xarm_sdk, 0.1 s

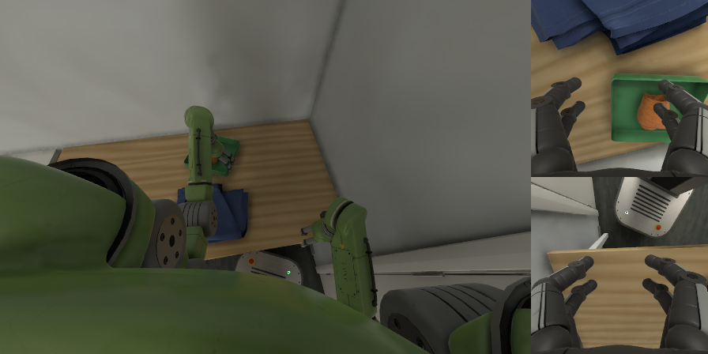R 259 -135 120, 0 0 -100, -39 92 0, 66, tips 19 -41 147, 18 41 147, -18 41 147, -18 -41 146. L 454 330 132, 0 0 -100, -1 100 0, 100, tips 18 58 147, 18 -58 147, -18 -58 147, -18 58 146. Base. Camera 95 18 785, 46 12 -88, 26 -97 0
right.set_servo_cartesian([259.4, -135.1, 119.6, 180.0, 0.1, -156.8])
right.set_gripper_position(447)
right.move_thumb(18.5, -41.2, 146.7)
right.move_index(18.4, 41.2, 146.6)
right.move_middle(-18.4, 40.9, 146.6)
right.move_ring(-18.4, -41.3, 146.4)
left.set_servo_cartesian([454.0, 330.1, 131.9, 179.9, 0.2, -179.5])
left.set_gripper_position(676)
left.move_thumb(18.0, 58.3, 147.0)
left.move_index(18.4, -57.9, 146.5)
left.move_middle(-18.4, -58.0, 147.1)
left.move_ring(-18.4, 58.3, 146.3)
base.move(0.0, 0.0, 0.0)

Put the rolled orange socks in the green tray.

right.set_servo_cartesian([259.0, -135.5, 119.7, 179.9, 0.1, -156.8])
right.set_gripper_position(445)
right.move_thumb(18.5, -41.7, 146.2)
right.move_index(18.4, 41.1, 146.7)
right.move_middle(-18.4, 41.3, 147.0)
right.move_ring(-18.4, -41.3, 146.5)
left.set_servo_cartesian([439.5, 306.3, 134.0, 180.0, 0.1, -178.9])
left.set_gripper_position(678)
left.move_thumb(18.1, 58.7, 146.5)
left.move_index(18.4, -58.6, 147.1)
left.move_middle(-18.4, -58.3, 147.0)
left.move_ring(-18.4, 58.0, 146.4)
